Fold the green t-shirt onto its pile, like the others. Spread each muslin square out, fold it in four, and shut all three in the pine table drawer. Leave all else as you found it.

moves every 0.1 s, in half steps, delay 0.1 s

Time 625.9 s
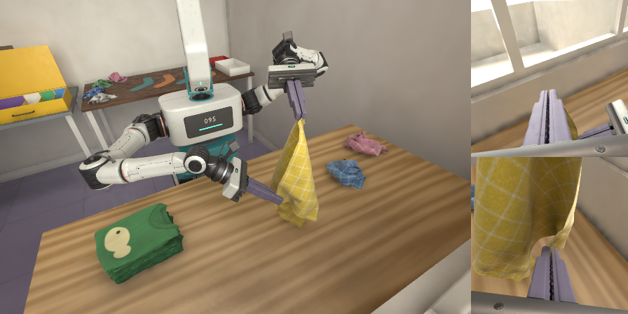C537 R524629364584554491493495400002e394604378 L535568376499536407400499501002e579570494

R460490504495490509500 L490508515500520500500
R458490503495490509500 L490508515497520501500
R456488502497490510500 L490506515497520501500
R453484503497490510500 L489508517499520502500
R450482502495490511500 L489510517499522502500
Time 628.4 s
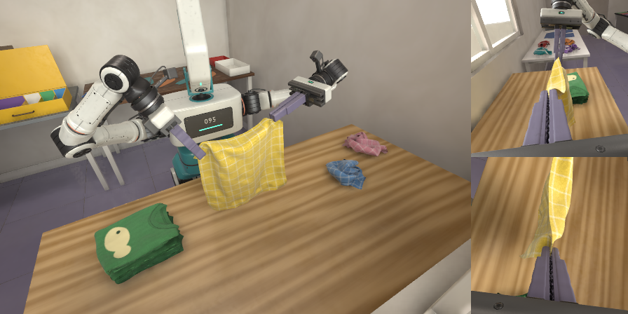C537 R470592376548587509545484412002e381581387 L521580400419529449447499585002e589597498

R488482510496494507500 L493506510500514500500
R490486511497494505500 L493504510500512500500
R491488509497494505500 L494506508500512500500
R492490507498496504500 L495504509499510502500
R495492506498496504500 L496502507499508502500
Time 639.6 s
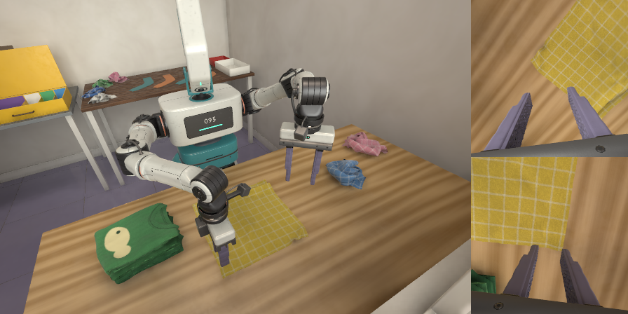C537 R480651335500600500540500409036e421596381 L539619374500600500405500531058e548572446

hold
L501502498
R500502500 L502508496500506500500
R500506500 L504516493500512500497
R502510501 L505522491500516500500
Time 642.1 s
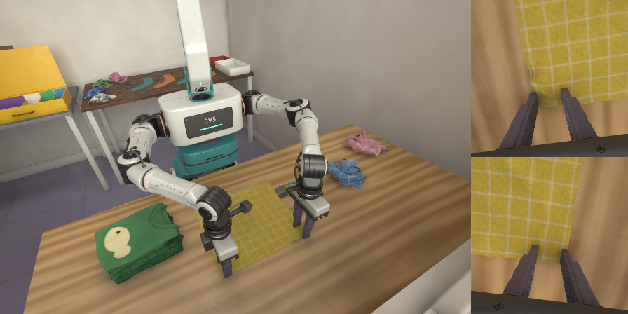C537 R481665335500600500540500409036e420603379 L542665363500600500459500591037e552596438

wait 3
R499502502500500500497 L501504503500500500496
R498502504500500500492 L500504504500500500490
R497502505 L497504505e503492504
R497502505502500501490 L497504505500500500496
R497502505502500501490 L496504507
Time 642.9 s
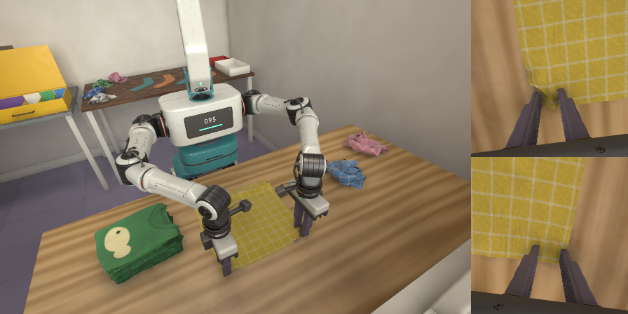C537 R480665336500600500541500409026e419603379 L542665364500600500459500591023e552595439

R498502504500500500492 L497504505500500500495
R498502504 L497504505
R497502505500500500495 L497504505502500501495
R497502505 L499504506
R497502505500500500493e494490499 L499504506500500500493
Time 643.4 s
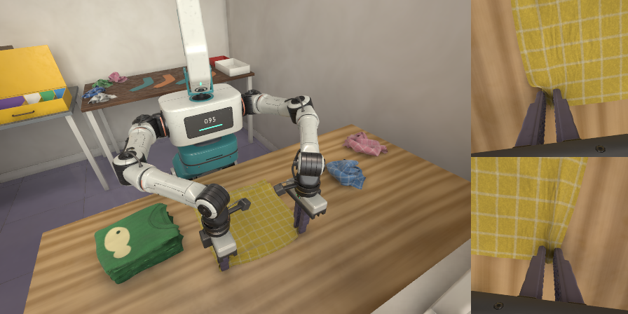C537 R480665338500600500541500409013e417603379 L542665365500600500460500591013e554594440

R496502507500500500493e492492498 L498504508500500500493
R496502507500500500495 L496504507500500500495
L497504505
hold
hold
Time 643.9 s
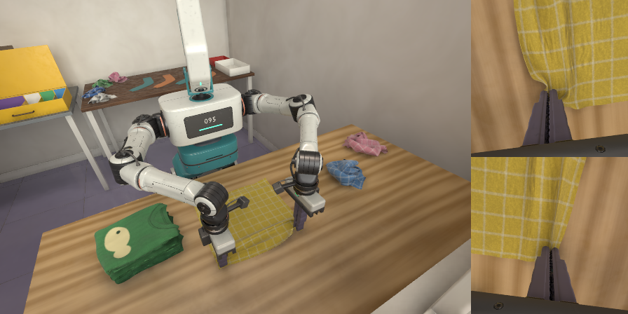C537 R479665339500600500541500409002e415602379 L541665367500600499460501592002e555593441

R498494504 L499494506
R496482507498500499500 L497484510498500499500
R495472511496502498500 L496472512496500498500
R493466514495502497500 L495466513496500498500
R493464519495500497500 L493464519495500497500
R490462524495500497500 L490462524495500497500
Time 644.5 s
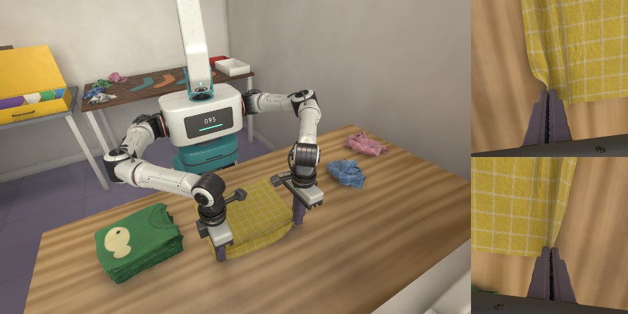C537 R478660341501600497540497408002e411599378 L540660369501600497460503592002e558590444

R486460531495500497500 L487462529495500497500
R484462537495500497500 L485462535495500497500
R480462544495500497500 L481462542493500496500
R479466550495500497500 L479464550493500496500
R476472555493500496500 L476472555495500497500
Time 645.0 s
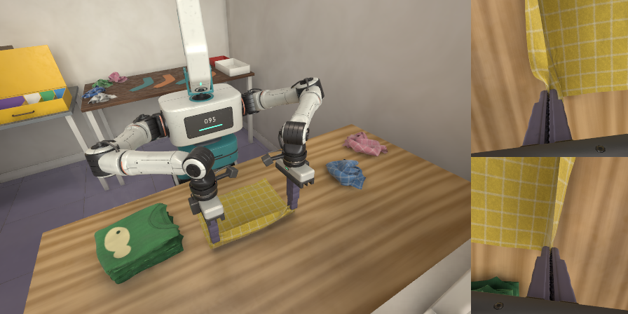C537 R474651349504600491540491409002e400594379 L537651377504600491460510591002e564581453

R474478561492500498500 L477480558495500497500
R472486564493500496500 L476488562493500496500e519476546
R472496564495500497500 L473494562492500498500e518478545
R472506564495500497500 L473504562492500498500
R473514562493500496500 L476514560495500497500
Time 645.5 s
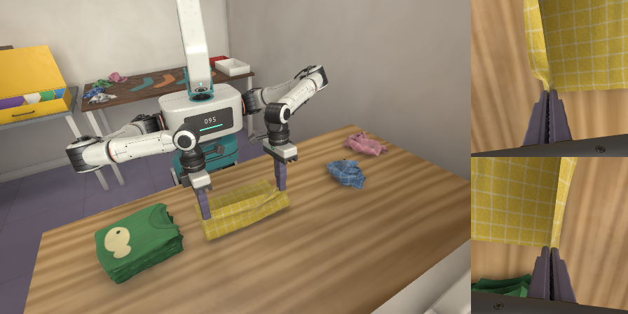C537 R467645367508598482539481410002e388591381 L530645394508598482461520590002e570575466

R476522557493500496500 L476522555495500497500
R476528551494500499500e477498506 L478528552493500496500
R479532546494500499500e482502504 L482534545493500496500
R482534540495500497500e483510503 L485536539495500497500
R485538535495500497500 L486536533495500497500
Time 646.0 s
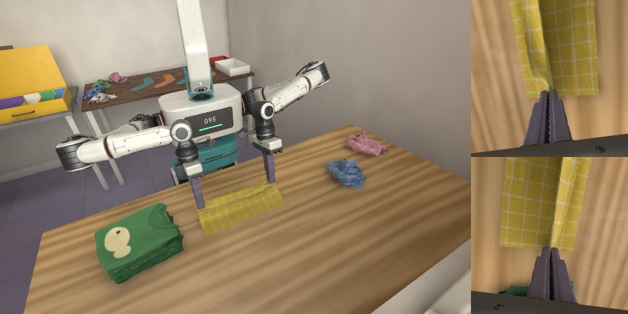C537 R460651382510596475539473412002e380591383 L524651409511596475462528588002e574574473

R488536528495500497500 L488536528495500497500
R492534521496500498500 L492536521496500498500
R493532514496500498500 L493532514496500498500
R495528511496500498500 L495526511496500498500e497500492
R495522509496500498500 L498522508496500498500
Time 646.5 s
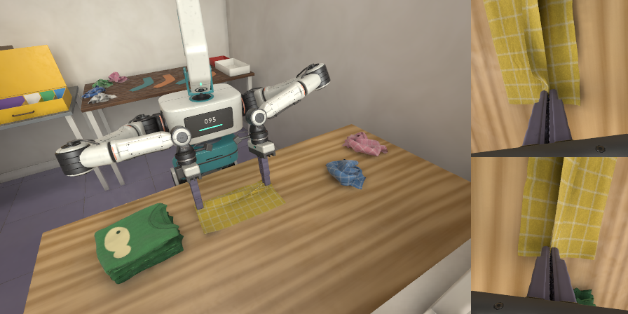C537 R457659389513595471538468413002e378595383 L521660415513595471462532587002e574576472

R497512505 L500512504
L499506502
hold
R500500500
hold
R500500500502498501511 L499500502502500501511
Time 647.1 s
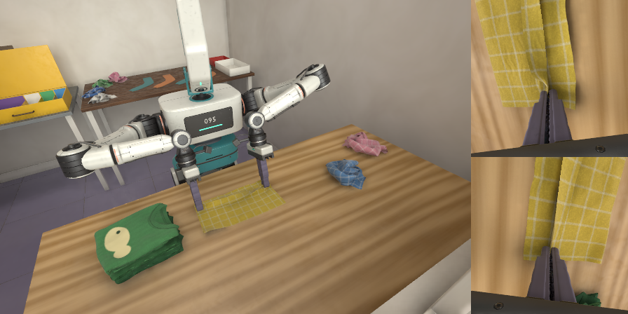C537 R457663390513594469538466414002e378596382 L520664416514594469462534586002e574576471

R497502505509500505500 L497502505509500505500
R495504511516500508519 L495504509516500508519
R496502512522500509500 L496504512522500509500
R495500513524500510520 L495502513524500510527
R494500512524500510500 L495500515526500511500
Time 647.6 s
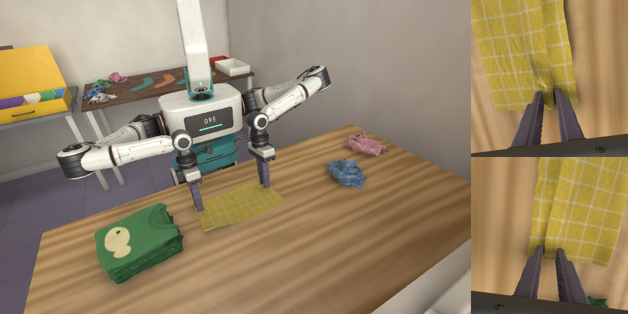C537 R456664392508598482539480410029e379597382 L519664418508598481461520590029e575577470

R493500514526500511507 L493500514525500513507
R495500515525500513500 L492498516526500511500
R495498515523500512500 L493498514524500510500
R495498509515500505500 L495500509514500507500
L498500504
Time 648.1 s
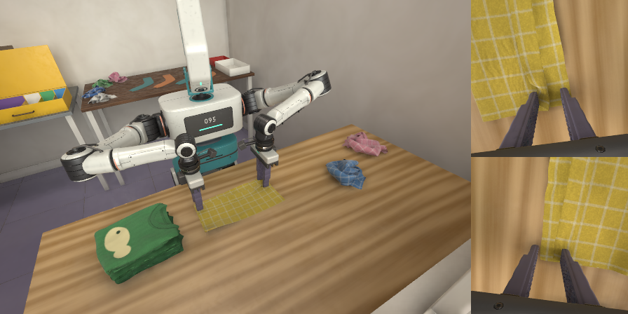C537 R454663396498600505540505409036e381598381 L517664422498600504460495591036e575581468

R500500500
hold
hold
R498502504504500502500 L498502504504500502500
R495504509505500503500 L497502510506500501500
R494504512 L495502513504500500500e497492501
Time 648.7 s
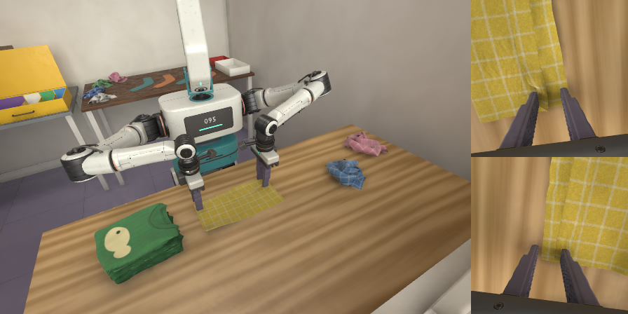C537 R454664397497600506540507409036e381599381 L517664423497600506460493591036e575582467

R492502516502500501500 L492502516
R494500517 L491502518
R494500517e501492503 L495502515
L497500510
L498500504
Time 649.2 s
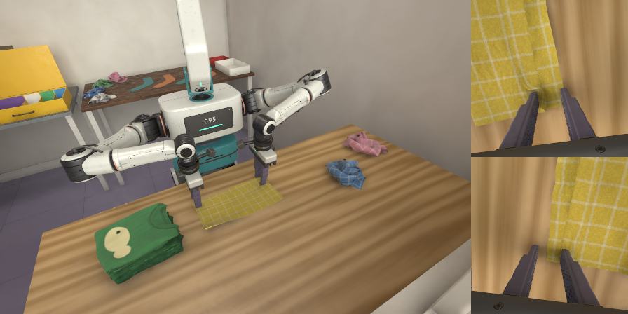C537 R452664401496600508540509409036e381599381 L516664427497600508460492591036e575580468

hold
hold
hold
R501492498500500500497 L500492500500500500497
R503484495500500500490 L501482498
R507480486 L505478489500500500490
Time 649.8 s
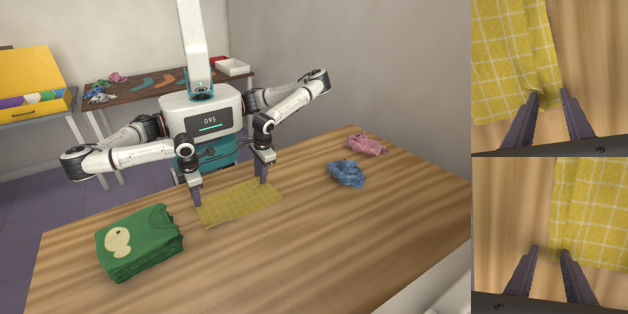C537 R452663401497600508540509409036e380598381 L515663427497600508460492591034e575580468

R514480476500500500483 L511480479500500500486
R521486468 L516488472
R521494468499500502495 L518496469500500500495
R517504471 L517506471
R513512475 L514512476
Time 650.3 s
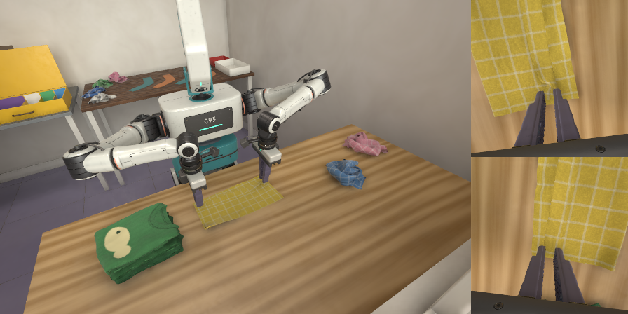C537 R456659394496600508540509409014e384597381 L519660421497600508460492591014e575580468

R507510486 L507510486
L503504495500500500500
hold
hold
R500506500498500499500 L486502497498500499500
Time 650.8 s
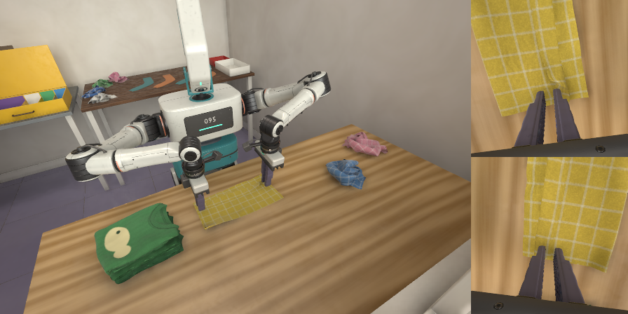C537 R458661391496600508540509409014e386598380 L520661418497600508460491591014e574582466

R502510501496500498500 L472504493
R499512502 L473510491498500499500
R500512500 L480514490
R500512500 L489516495
R500512500500500500508 L494514499500500500508
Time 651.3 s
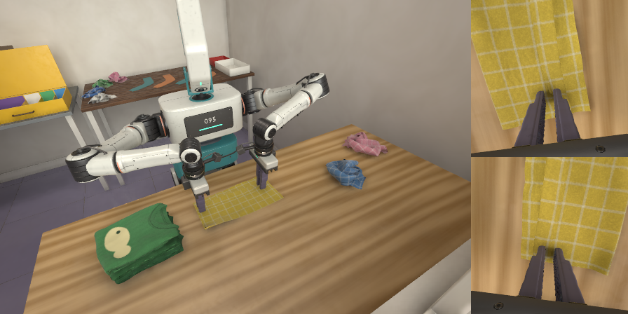C537 R458664391496600506540507409014e385599380 L515664417497600507460493591014e572581462

R498508504498500499500 L496508504497500501500e498494504
R495504509496500498518 L496502507494500499518e500488509
R495502511496500498500 L497502510495500497500
R495502511496500498527 L497502510496500498520
R495502509 L497502510
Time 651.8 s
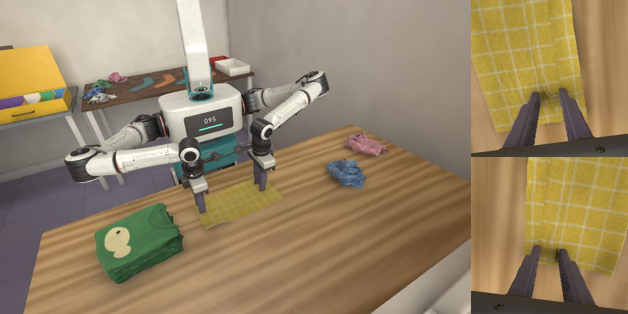C537 R457665393498600504540504409040e384599380 L514665418499600503460496592040e571580462

R495502509498500499509 L495502509500500500509
R495502511 L495500511500500500500
R495502509500500500510 L495502511498500499510
R497500510 L496502512
R497502510500500500509 L496500512500500500509
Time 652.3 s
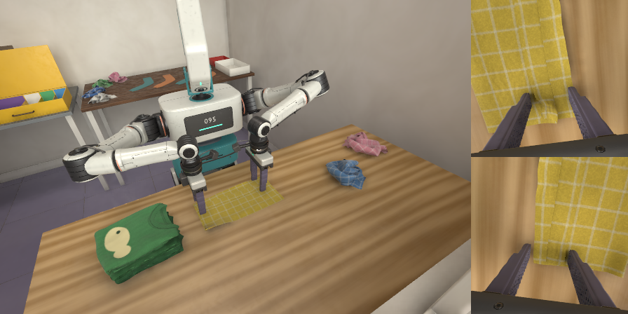C537 R456665396499600502540502408061e383599381 L513665421499600501460498592061e571579463

R495502511 L495500509
R495500511500500500509 L495500509500500500510
R495500511 L495500511
R495502509 L495500509
hold
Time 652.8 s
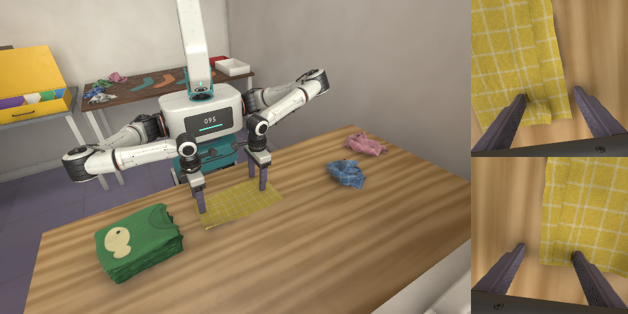C537 R455665398499600501540502408079e382599381 L512665424500600501460499592080e572579464

hold
hold
R501494498504500502493 L501494498504500502492
R503488495508500502473 L504488493507500504473
R506488488510500503500e509492500 L509486487511500505500
R510492480509500505460 L513488484512500504460
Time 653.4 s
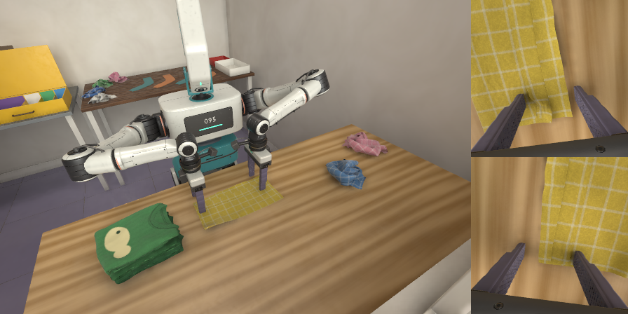C537 R455664398498600504540504409076e382599381 L512664423498600504460496591079e572579464

R511494479504500502478 L515494483507500504460
R509498478500500500477 L516498481502500501460
R509500478 L516500481498500499469
R508502479 L514502482495500497500
R506504488495500497500 L508504488491500495500
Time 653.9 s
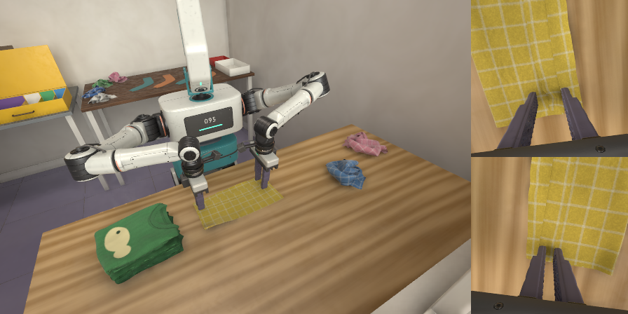C537 R457662393496600508540508409013e385598380 L516662418496600509460490591039e572581463

R503504495491500495500 L502504496489500495500
R500506500493500496500 L500508500
R500510500 L500512500
R500512500 L500514500
R500510500 L500512500
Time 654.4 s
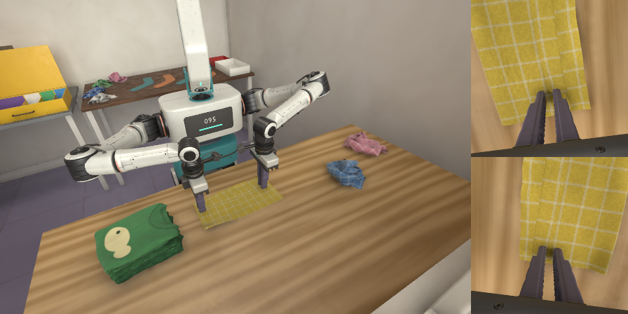C537 R458664391499600503540503409013e384598380 L517664417499600503460497591013e573581464

R500506500
hold
L500504500
hold
R500504500500500500509 L499504502500500500509
R498504504 L497504505498500499500
R496504507498500499518 L496504507498500499518
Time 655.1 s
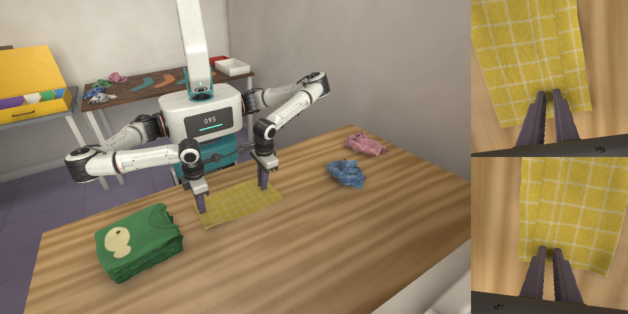C537 R458665391499600503540503409013e384599380 L517665417499600503460497591013e573581464

R495504509 L495504511
R495504509498500499509 L495504511500500500525
R495504511 L496504512
R495504511500500500509 L497504510500500500509e500492504
R495502513 L496504512
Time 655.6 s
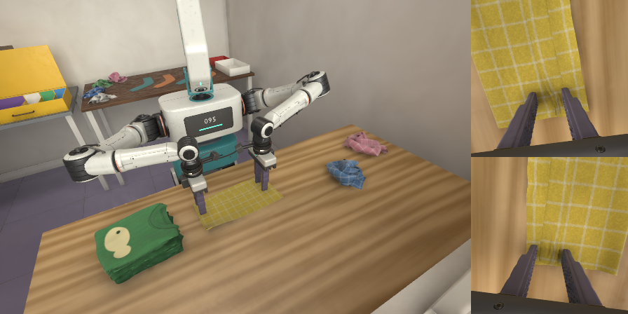C537 R457665393500600501540501409040e383599381 L516665419500600501460499591040e573581464

R495504509 L495504509
R497502505 L496502507
R498502504
hold
hold
R500492500502500501497 L500494500
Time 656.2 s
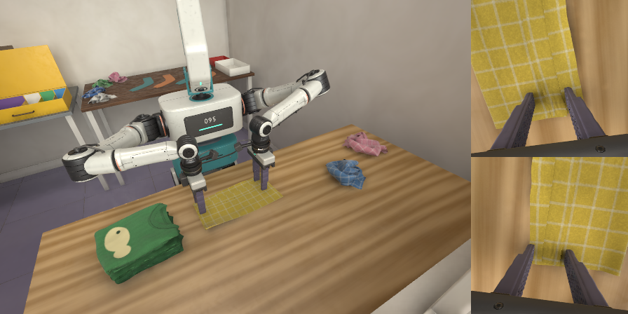C537 R456665395500600500540500409049e383599381 L515665421500600501460499591049e573579465

R502482496500500500506 L502486496500500500496
R505478491 L506480492
R506482488498500499504 L508480488497500501494
R509488478500498500500 L513486484497498501500
R513490471500496500497 L519490480500496500497
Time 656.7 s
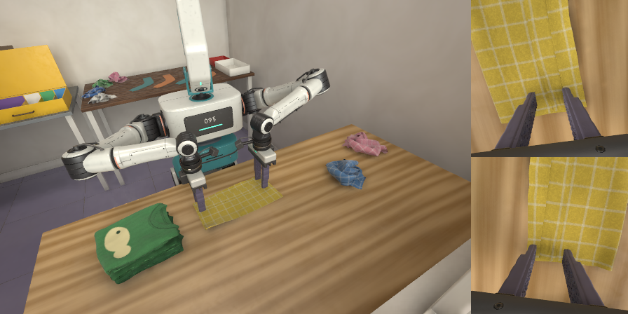C537 R457661393500600500540500409043e383597381 L516662419500600500460500591043e573579466

R516492463500496500500 L524494474501496498500
R518496455499496502500 L528496472500496500497
R520498452499496502500 L530496468500496500500
R519498454500496500496 L531498469500496500500
R518502455498496499500e513500497 L528504472500496500500
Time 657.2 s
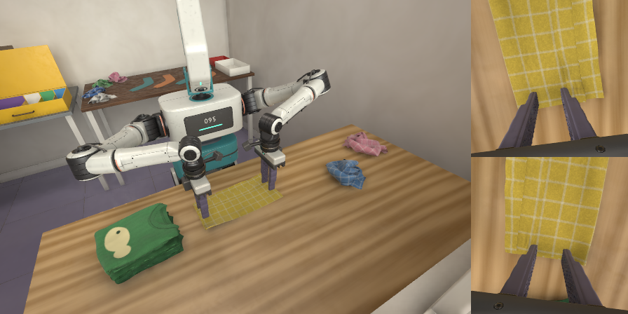C537 R462659383499600501544501410040e387597380 L523660412500600500456500590037e574580466

R518508460498496499500e514496498 L523510471500496500500
R514516471e513504497 L515516479
R505522485 L508520488498498499500
R503524495 L502522496
R501522498498498499500 L500522500e499500497
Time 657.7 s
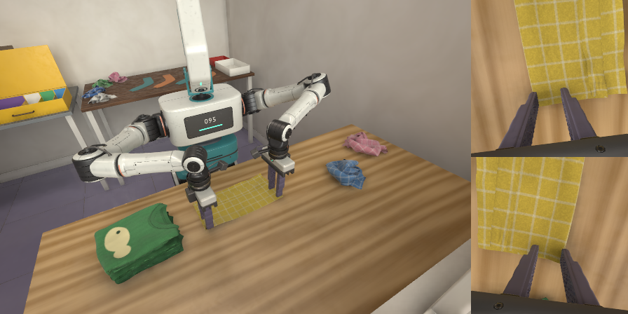C537 R465662374499600501546501411036e391598379 L528663406500600500454500589037e574583465

R500516500 L500514500e497498496
L500504500500500500497
L500504500500500500496
L500504500500500500509
L500504500500500500490
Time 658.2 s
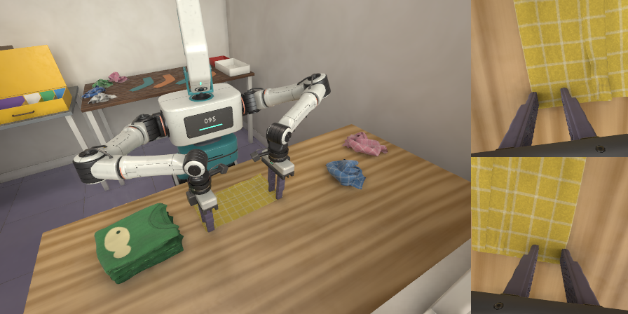C537 R465665373500600500547500412036e391599379 L528665406500600500453500588036e574583464

L502504501500500500503
hold
hold
L500504500
hold
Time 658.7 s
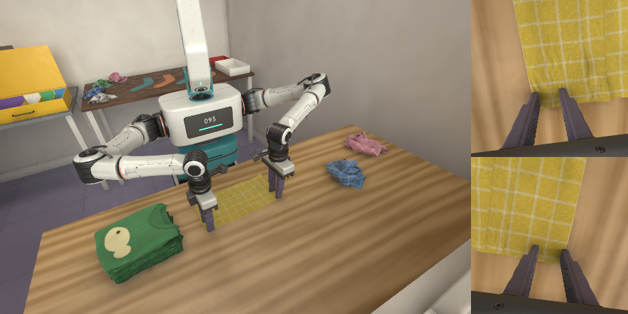C537 R465665373500600500547500412036e391599379 L528665406500600500453500588036e574583464

hold
R499504502500500500495 L499504502500500500495
R498504504500500500490 L498504504500500500490
R497504505 L497504505
R497504505500500500490 L497504505500500500496
R497504505 L497504505
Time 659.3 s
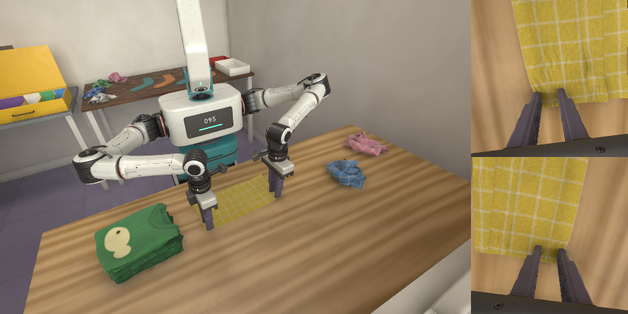C537 R465665374500600500547500412026e390599379 L528665407500600500453500588026e574583464

R498504504500502500496 L498504504500500500495
R496504504 L497504505
R496504504502500501495 L499504506500500500495
R497504505 L497504505
R497504505500500500493 L497504505502500501493
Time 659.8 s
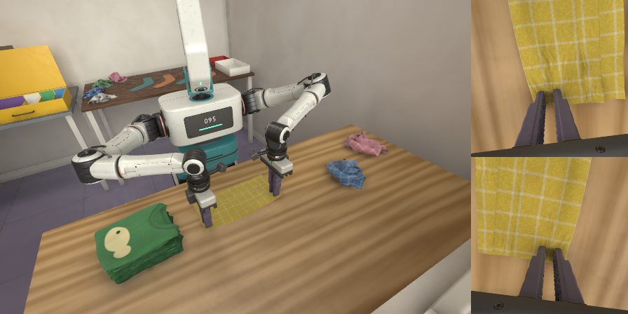C537 R465665375500600500546500411013e390599379 L527665408500600499453501588014e574583465

R496504507500500500493 L496504507502500501493
R495504506502500501495 L496504507500500500495
R497504505502500501500
R498504504 L500504504
hold
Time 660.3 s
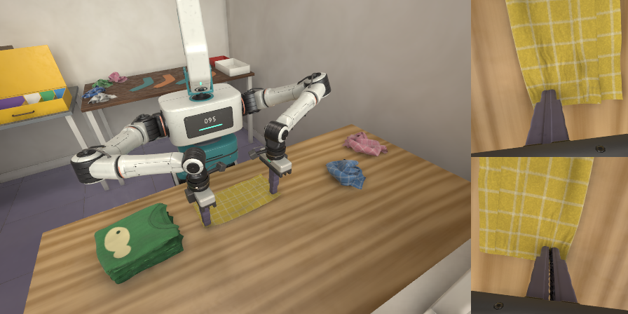C537 R464665376500600500547500412003e389599379 L526665409500600499453501589000e574582465

hold
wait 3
R499496502 L500498500
R501488503500500500516 L500492500502500501516
R502484501 L501486498
R501486498500500500534 L501486498500500500534
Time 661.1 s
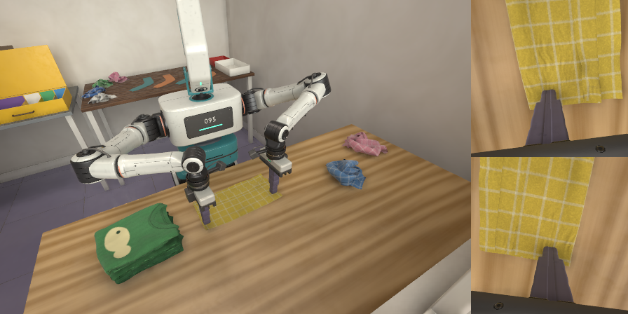C537 R464664377500600500547500412000e389599379 L526664409500600500454500589000e574582466

R502492496 L502490496
R502496496500500500540 L502496496500500500540
R502500496500500500521 L502502496500500500534
R502504496 L501504498
R501508498 L500506500
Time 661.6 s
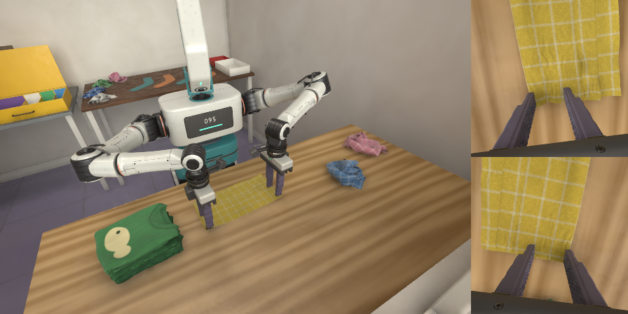C537 R464662376500600500547500412048e390598379 L527662408500600500453500589048e574582466

R500510500 L500510500
R500510500 L500512500
R498510499 L500512500
R498512499 L500510500
R500510500 L500508500
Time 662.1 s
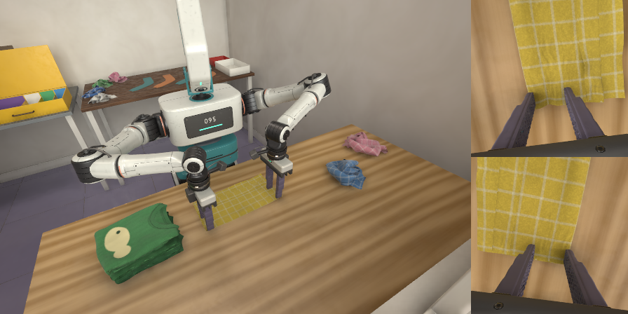C537 R464664376500600500547500412048e390599379 L527665408500600500453500588048e574583465

R500506500
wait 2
R501506503500500500497 L499506502500500500497
R500506504500500500504 L498506504500500500493
hold
R498506504500500500496 L498506504500500500496
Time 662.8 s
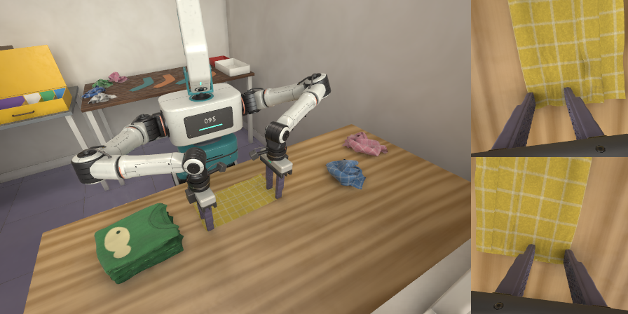C537 R464665376500600500547500412042e389600379 L527665409500600500453500589042e574583465

R497506505 L498506504
R498506504500500500496 L500506504500500500496
R498506504 L499506506
R498506504500500500496 L500506504500500500497
R497506505 L500506504
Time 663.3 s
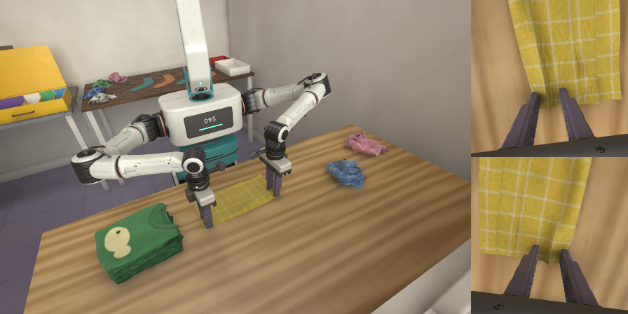C537 R464665377500600500547500412034e389600379 L526665409500600500454500589033e575583465

L500506504
R498506504
hold
hold
hold
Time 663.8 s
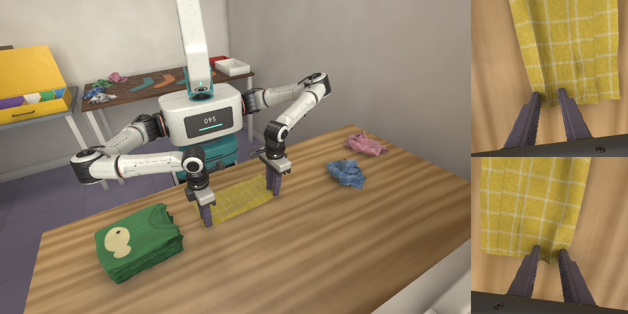C537 R464665378500600500547500412031e389600379 L526665410500600499454500589030e575583466

hold
R498506504502500501496 L498506504501500498496
R497506505502500501490 L497506505501500498491
R497504505 L499506506
R496504504500500500496 L499506506502498501490
L500506504500498500496
R498504504500500500496 L499506506500500500493
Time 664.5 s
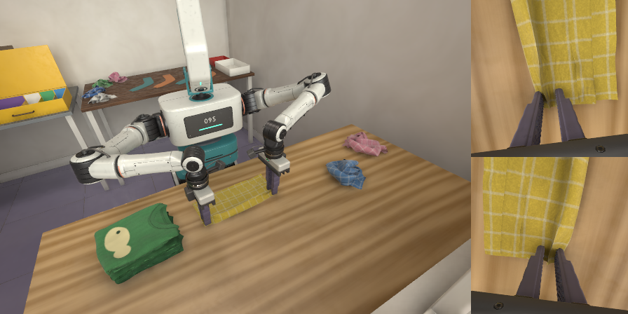C537 R463665379500600500547500412018e388600379 L525665411500600500453500589021e574583466

R497504505
R497504505500500500493 L499506506502500501493
R496504507502500501493 L495506509502500501493
R494504508 L495506509
L498506508
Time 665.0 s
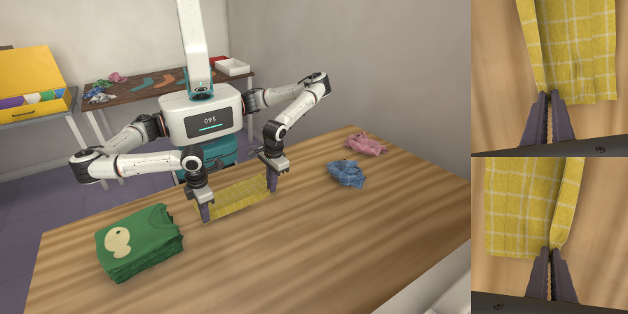C537 R463665380500600500547500412005e387600379 L525665412500600500453500589007e575582466

hold
hold
hold
R497488505499502502500 L500490504
R496470507 L497470505
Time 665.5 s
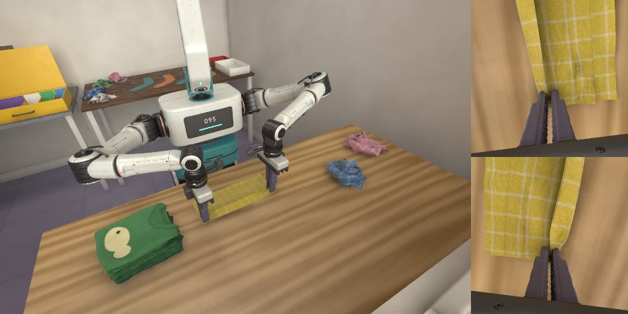C537 R462665380500600500547500412004e387600379 L525665413500600500454500589007e575582466

R498452508500502500495 L498450504500502500495e494474512
R496442507 L497440501
R499434502500504500500e501464507 L499434497500504500500
R500428496 L499428493500506500500
R501426494500504500500 L503426486500504500500
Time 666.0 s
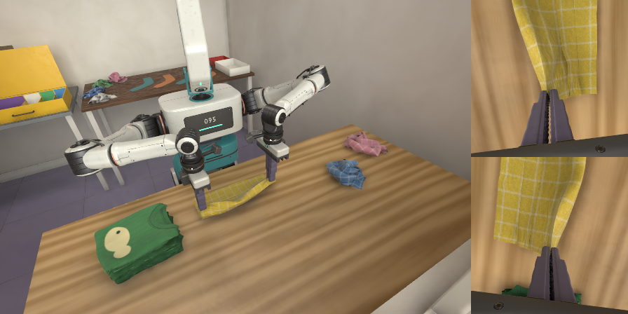C537 R461650382500600500544500410002e387593381 L524650413500600500456500590004e574577469

R500430491500506500500 L505430480500504500500
R501434489 L506436479
R502440487502502501500 L506442479501504498500
R499452488500502500500e508466511 L505454480
R500464491499502502500e502462514 L504466484500502500500
